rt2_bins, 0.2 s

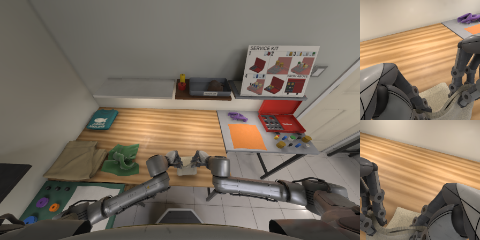R 414 -79 126, -12 41 -90, 99 -3 -15, 0, tips 17 40 135, 26 54 136, 8 55 137, -11 47 128. L 410 -1 127, -15 -41 -90, -99 3 15, 1, tips 16 -36 135, 26 -51 135, 8 -55 137, -11 -51 131. Base. Head 0 48. Camera 133 -1 836, 67 0 -75, 0 -100 0

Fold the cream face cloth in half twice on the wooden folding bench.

0 132 128 126 128 139 128 255 128 128 128 128 128 128 128 128 128 128 128 128 133 128 125 127 139 128 255 128 128 128 128 128 128 128 128 128 128 128 128 128 128 128 128 128
